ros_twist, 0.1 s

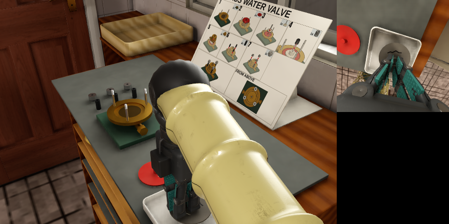R 523 -316 943, 1 0 -100, -34 -94 0, 10. Camera 197 -589 1405, 63 57 -53, 65 -76 -5

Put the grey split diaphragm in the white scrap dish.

twist: {linear: {x: 0.000, y: 0.025, z: -0.068}, angular: {x: 0.00, y: 0.00, z: 0.00}}
gripper: {position: 0.000}
